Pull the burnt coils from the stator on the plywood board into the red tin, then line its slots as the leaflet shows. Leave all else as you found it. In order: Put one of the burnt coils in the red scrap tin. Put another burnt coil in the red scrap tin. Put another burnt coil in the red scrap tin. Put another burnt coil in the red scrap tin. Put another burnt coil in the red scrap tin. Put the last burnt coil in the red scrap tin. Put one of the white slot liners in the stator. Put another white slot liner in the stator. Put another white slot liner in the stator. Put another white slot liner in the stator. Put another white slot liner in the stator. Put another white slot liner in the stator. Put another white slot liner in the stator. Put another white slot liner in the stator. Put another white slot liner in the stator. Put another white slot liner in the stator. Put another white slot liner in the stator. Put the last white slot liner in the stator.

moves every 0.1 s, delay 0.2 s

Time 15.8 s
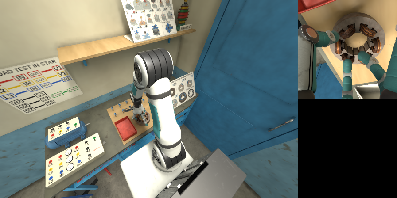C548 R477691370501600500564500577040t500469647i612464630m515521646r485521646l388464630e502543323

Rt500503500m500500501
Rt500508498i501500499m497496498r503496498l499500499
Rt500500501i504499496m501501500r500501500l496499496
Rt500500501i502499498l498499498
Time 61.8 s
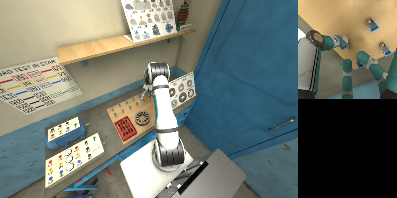C548 R500692440500600499444501583036t500474647i613463629m515521646r485521646l390464632e512572357

R501511500
hold
hold
hold
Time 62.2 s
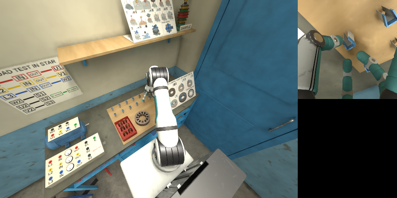C548 R503700444500600500444500583036t500474647i613463629m515521646r485521646l390464632e513579361

hold
hold
R499499498
hold
hold
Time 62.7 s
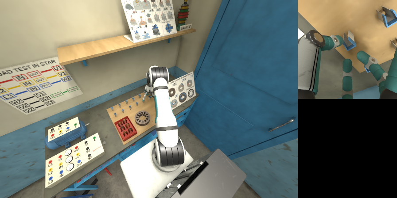C548 R503700444500600500444500583036t500474647i613463629m515521646r485521646l390464632e513579361

R500499499
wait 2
R499509499t500504500m499498501r502498501l498499498
R498517499500499500500t500505500m498497501r502497501
R498513499t500505500m498496500r503496500
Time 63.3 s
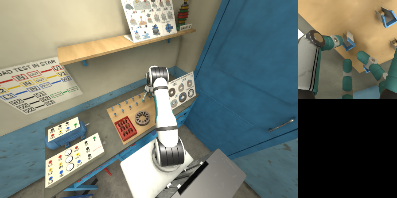C548 R503701444500600500444500583036t500474647i613463629m515521646r485521646l390464632e513579361

Rt500506500m497495500r504495500l497499497
R501499499t500505500m496495500r504495500
Rt500505500m497496500r503495500
Rt500506499m496495499r504495499
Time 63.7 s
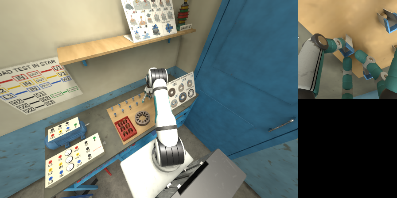C548 R502705444500600500444500583023t500482647i613463629m512516647r488516647l390464631e512582362

R500499499t500502499m499498499r501498499
Rt500505497i499501502m497495497r503496497l499500499
Rt500509494i495502504m495492495r505493495l502501501
R500498499t500512493i494502505m494491494r506491494l505502504
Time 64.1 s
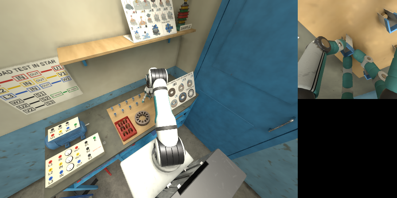C548 R502705444500600500444500583019t500483647i613463629m511515647r490514647l390464631e512582362

R500492499i494502505r504492496l506502505
R500483498i494502505m495491495l504501503
R500470496500502500500i494502505m497491496r502493497l502501502
R499462491500507499500i494502504r502492496l501500501
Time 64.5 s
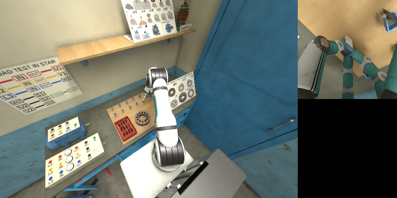C548 R502702444500600500444500583016t500484646i606466635m508514646r492513646l398467639e512580361

R497468475500519498500i494502504m498491496
R495481460499531496500i493502504l501500500
R495491452497537495500i493502504
R494497450496539496500i493502504m499492496r501492496
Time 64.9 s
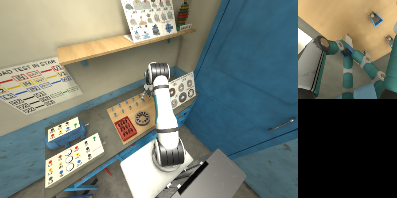C548 R501690435503600499468502595015t500484646i599468640m508513646r492513646l401468640e511567353

R495499450496540497500i494502503
R495499450496540497500i495502503
R495499450495539497500
R495500450494539498500
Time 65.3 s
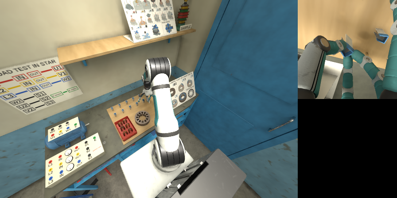C548 R498689413506599492525507597015t500484646i591470644m509513646r492513646l405469643e510558345

R495500451494539499500
R496502454495537500500i499500500m499491496r500492497
R498508468496526500500
R499513483497513500500
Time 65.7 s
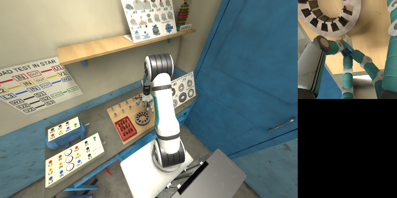C548 R496690395501599483569511572015t500484646i590471645m509513646r492513646l405469643e510553340

R500510493498505500500
Rm500490496
hold
hold
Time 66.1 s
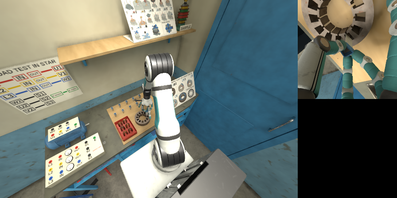C548 R496694388498598480581513557016t500484646i589471645m509513646r492513646l405469643e510552339

Rr499491497
hold
R501500501
hold
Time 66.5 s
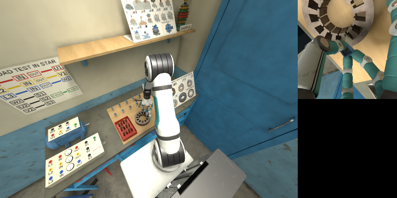C548 R496694388498598480581513557015t500484646i589471645m509513646r491513646l405469643e510552339

Rt500512494m501491497r499492497
hold
hold
R501503499500500501500
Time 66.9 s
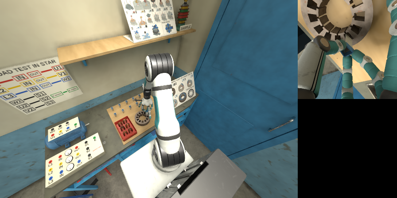C548 R496694388498598480581513557016t500483647i589471645m509513646r491512646l405469643e510552340

R501506500500500502500
R501505502
R502502504501500501500
R501502501503500500500
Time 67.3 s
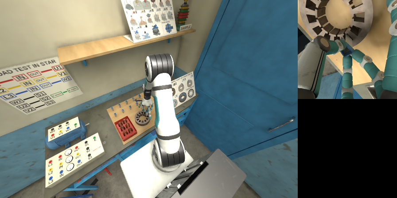C548 R496696389497598480581515557016t500483647i589471645m509513646r491512646l405469643e510553341

R501503496505500500500t500513493m502490496r498492497
R500504493509500499500
R499506491512500499500
R499508492511500499500
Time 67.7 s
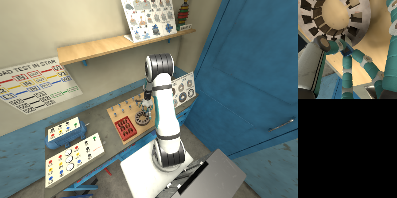C548 R496697389497599487581510558016t500483647i589471645m509513646r491512646l405469643e510552339

R500511494509500499500
R501512497
R501512498502500500500r497493498
R501509499
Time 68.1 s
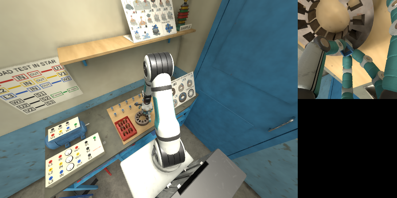C548 R496702387498600500581502559015t500483647i589471645m510512646r491512646l405469643e509551338

R501506499
hold
hold
hold
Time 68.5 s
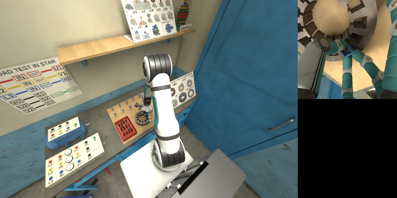C548 R496705387498600500581501559016t500483647i589471645m510513646r491512646l405469643e508553340

Rt500510495m500494498r499496499l496499498
Rt500503498m501498499r499498499l499500499
Rt500499500m501500500r499500500l501500500
Rm501500500r499500500l501500501
Rm501501500r499501500
R500498499t500500499
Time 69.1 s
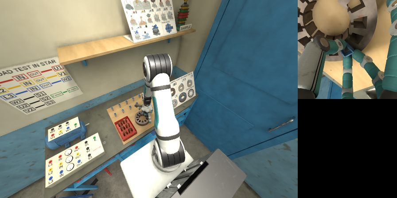C548 R496705387498600500581501559017t500482647i589471645m509513646r491513646l405469643e508553340

R500492499t500497499i504499498m503503500r497503500l498500499
R500484501500498500500t500493499i511497494m505506500r494506500l492498495
R498477511500489500500t500491499i516495491m506507500r495507500l491497494
R496474523500478500500t500495500i515495490m504505500l488496491
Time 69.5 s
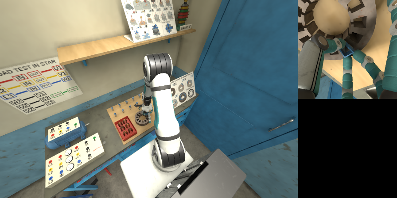C548 R495702387498600500580501560025t500479646i592470643m512516646r489516646l402468641e509551337

R493482535500468500500i513495490r498503501
R491492542500461499500t500501501i509497493l495498496
R490499544500457499500i506498495l496499497
R490499545501457500500i503499497l496499497
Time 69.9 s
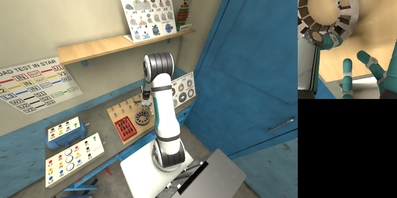C548 R493695398498600499554501584036t500473646i608465633m516521646r485521646l393465634e509550337

R491499544501457500500l496499496
R491499544501457500500
R490501544501457500500i502499498l497499497
R491504541501461500500i502499498
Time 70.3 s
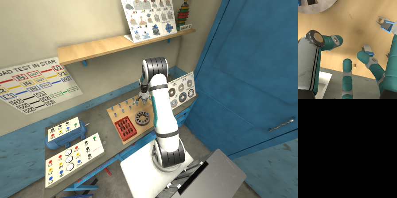C548 R489694417500600499493501600036t500474647i609465633m516521646r485521647l389464631e507559346

R494511528501472500500
R497516514501485500500i504499496
R500512504501494500500
hold
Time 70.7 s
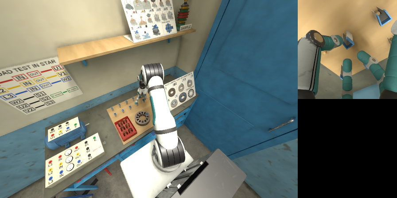C548 R485698432500600499447501585036t500474647i608464633m516521646r485521647l387464629e505570354

hold
hold
R500510499t500502500m499500501r501498500
R500519499t500506500m497497501r503495500
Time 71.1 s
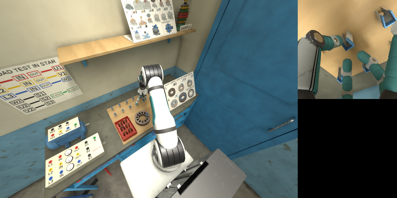C548 R485700433500600500444500583036t500474647i608465633m516521646r485521647l387464629e504573356

R500515499
Rt500506500m497495500r504495500
Rt500506500m496495500r504495500
Rt500506500m496495500r504495500
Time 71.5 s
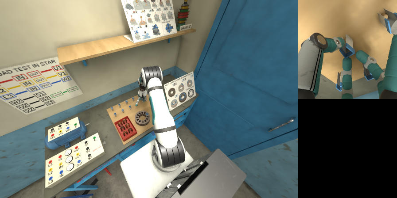C548 R485706433500600500444500583028t500479647i608465633m514519647r487517647l387464629e504576358

Rt500506499m496495499r504495499
Rt500502499m499498499r502498499
Rt500506497m497495497r503495497l502500501
Rt500510494i501500499m496493495r505492494l506502505
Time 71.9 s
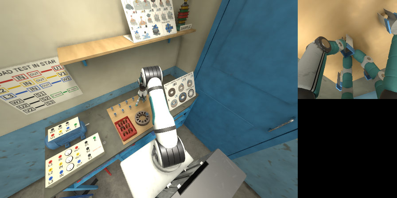C548 R485706433500600500444500583019t500483648i608465633m510515648r490515648l387464629e504576358

R500498499t500513493i497501502m494491495r506490494
R500491499i495502504m495492495l506502505
R501481498i496501503r504490495l506502505
R501467494500504500500i498501502m498493497l506502505
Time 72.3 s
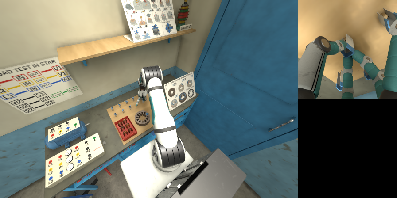C548 R485705433500600500444500583016t500484647i605466636m509514646r491514647l392465633e504576358

R502460486500510498500l506502504
R503469469499521496500l506502504
R505484454497533494500i499500500l507502504
R506494447496539493500m498492496r503490495l507502504
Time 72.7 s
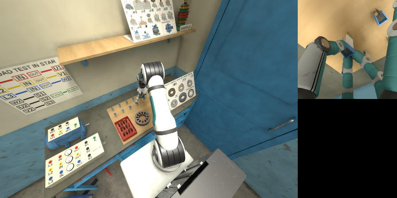C548 R486692429502600500454501589016t500485647i600468640m508514646r491514647l399467638e505567352

R506498446495541493500i498500501l507502504
R507500445494541494500i496501503r503489495l506502503
R507501448493538495500i495502503l505502503
R505508463495527497500i497501502m499492497
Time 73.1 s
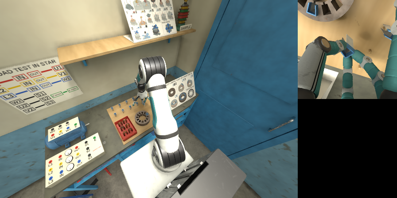C548 R488690403509599490517509598016t500485647i599468641m508513646r491514647l407470643e504555341

R503514479497516499500i501500499
R502511492i500500499
R501503497499502500500
Ri497501501r502489494
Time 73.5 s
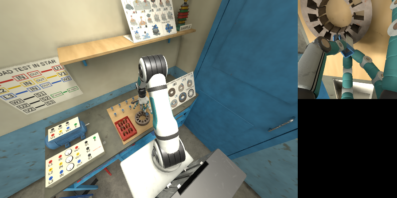C548 R490693392508598482543512589016t500484647i596469642m509513646r491513647l410471645e504554340

Ri495502502
R501500500
R501504500499501500500
R501507500498502500500
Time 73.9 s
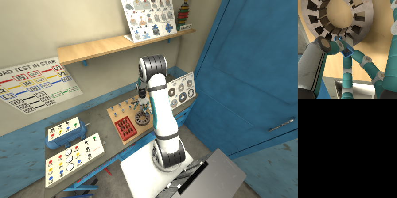C548 R490694392508598482544513589016t500484647i592470643m509513646r491513646l410471645e504554341

R500505502499502500500
R499502504
R500502501502500501500
R502504497505500502500
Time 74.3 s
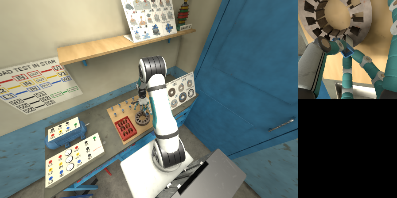C548 R489696393508598480546514588016t500484647i590471644m509513646r490513646l410471645e504557343

R504504494509500504500t500512493i499500501m500492497r501489496
R504505492511500505500
R503508493510500505500
R503511495508500504500
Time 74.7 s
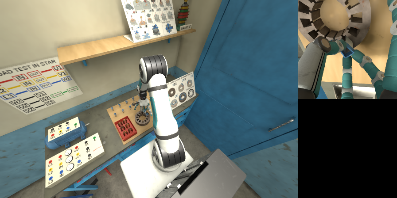C548 R490698392504599489546508589016t500484647i590471645m509513646r490513647l410471645e505555341

R502512497505500502500
R501512499
R500509499
R501506499m501492497
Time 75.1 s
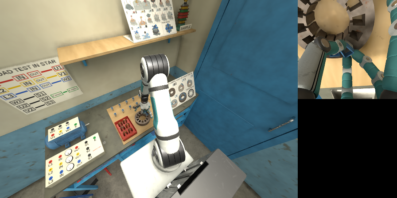C548 R490704391500600499545501589016t500484647i589471645m509513646r490513647l410471645e506554341

R501503499
hold
hold
Rt500507497m501496499r500495498
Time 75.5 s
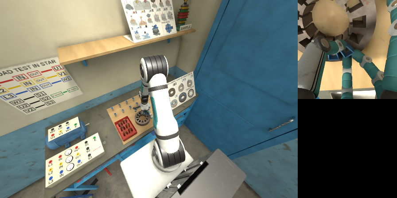C548 R490705391500600499545501589016t500484647i589471645m509513646r490512647l410471645e505555342

R500501499t500501500m500500501r501500500
Rt500499500m500501500r500501500
Rm501501500r499501500
R501501499t500500499r499501500
R501500499t500499499m502502500r498502500
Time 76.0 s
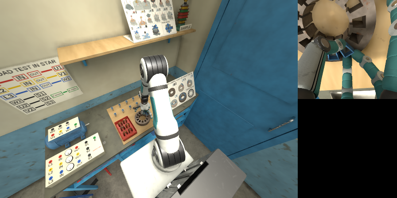C548 R490705391500600499545501589017t500482648i589471645m509513647r490513647l410471645e505555341

R501494499t500496499i502500499m505505500r496505500l498499499
R500486500500499500500t500492499i512496493m508509500r493509500l488496493
R495477507500493500500i513496492m506506500r495507500l487496492
R489472515500484500500t500496500i513496492m503504501r497504501l487496492
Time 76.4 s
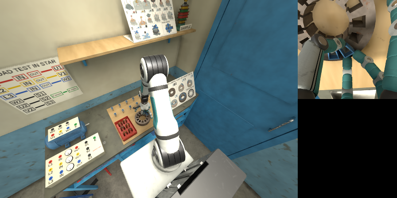C548 R490702391500600499545501589027t500478647i592470644m512517646r487517646l408470644e506553340

R481480527500473500500i512496492r500501501l488496491
R474491536500464500500i509497493l490497492
R471498540500460500500i508497493l492497493
R471499540501460500500
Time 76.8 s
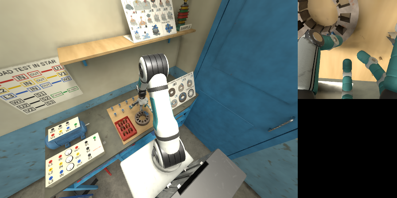C548 R484695400500600499517501599037t500474647i607466635m515521647r484521647l394466635e505552338

R472501538501461501500t500501500i502499498
R475505535501464501500
R483512524501476501500
R492516511501488500500
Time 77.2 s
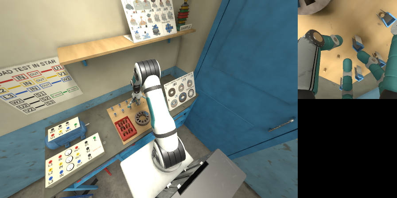C548 R472695417500600499459501591036t500474647i608465634m515521647r485521647l388463630e499562346

R498510503i504499496
R500503500
hold
R501499498500500501500
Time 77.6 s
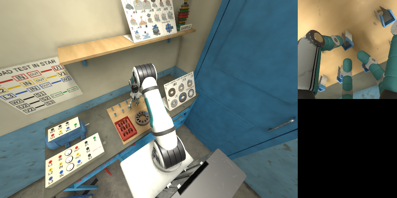C548 R468700422500600500445500583036t500475647i608465634m515521647r485521647l388463629e496569351

R501499499
hold
R501501499t500502500i505498495m499498500r501498500
R501509499t500505500m497495500r503495500
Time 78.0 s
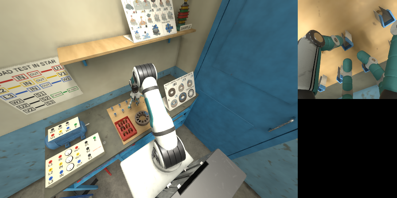C548 R468700421500600500444500583036t500475647i608465634m515521647r485521647l388463629e496569351

R502517499500499500500
R502513499t500505500m496495500r503495500
R501504499t500505500m496495500r504495500
Rt500505500m496495500r504495500
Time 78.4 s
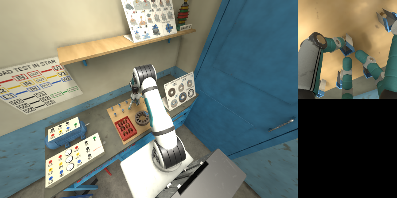C548 R469705421500600500444500583026t500480647i609464633m513517647r488517647l388463629e496572353

Rt500505500m496495499r504495499
Rt500502499m499498499r502498499
Rt500506497i503499497m497496497r503495497l501501501
Rt500510494i500501500m495493495r505492495l505502504
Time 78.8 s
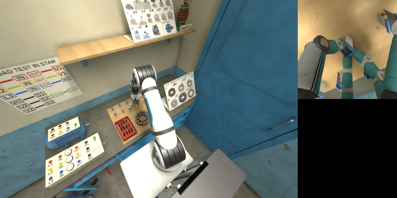C548 R468705421500600500444500583019t500482648i609464633m510514648r490514648l388463629e495572353

Rt500512493i496501503m494491494r506491494l506502505
R501497500i495502504m496492495r505491494l506502505
R501490500i496501503m497492496r504491495l506502505
R501480498500501499500i498501501l506502505
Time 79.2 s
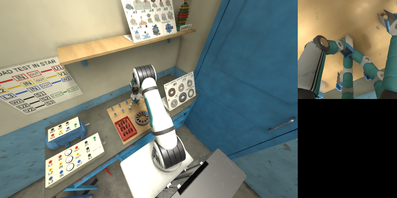C548 R468705421500600500444500583015t500484646i603467638m508513646r492513646l393465634e496572353

R504467492500504498500r502491496l506502504
R508460484500508497500i501500500m498491496l506502504
R515470470498516494500l507502504
R521486456496524491500l507502504
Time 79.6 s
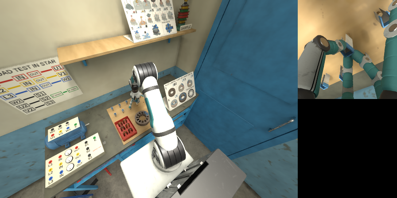C548 R470693418502600500449501586015t500484646i597469642m508513646r492513646l400468639e497563346

R525496450495528489500r502491496l507502504
R524500452495527490500i498500501l506502503
R518508465495519493500m499491497l505502503
R511514480496511496500
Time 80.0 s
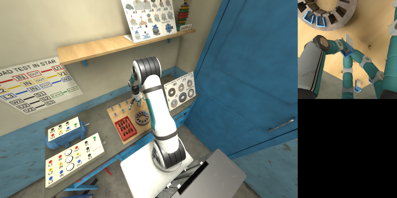C548 R480690399514599491485511598015t500483646i599468640m508512646r492513646l407470643e499555339

R505512492498505498500i497501501m499491496r501490496
hold
Rt500512494i497501502
Ri495502502
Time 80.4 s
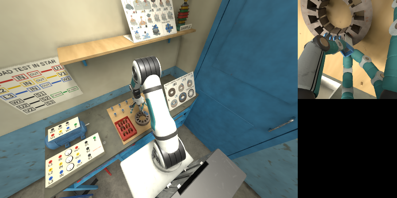C548 R482694393517598486496515599015t500483646i595469642m508512646r492512646l411471645e498556340

hold
R501503499i497501501m500492497r500491496
R501506500500500501500i498501501
R499505501
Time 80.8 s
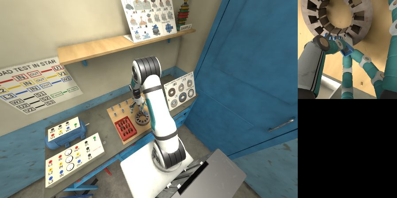C548 R482694393517598486495515599015t500483647i590471644m508512646r492512646l411471645e498556340

R498502502
R499502501502500502500
R503503498503500504500t500513493m501491496r500490496
R506504496506500507500
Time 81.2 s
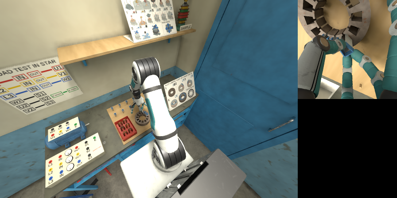C548 R482697394515598487495514599015t500483647i589471645m508512646r491512646l411471645e498557341

R507506495507500510500
R507508495506500510500
R505510496505500508500
R503511498
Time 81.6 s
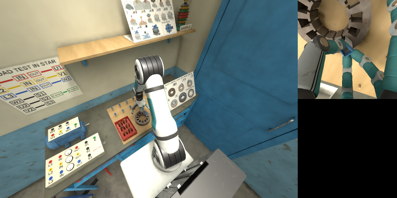C548 R483699393503600495494505600015t500483647i589471645m508511646r491511646l411471645e502554340

R501511499m502492497r499491496
R501509500501500500500
R501506499
R501502499
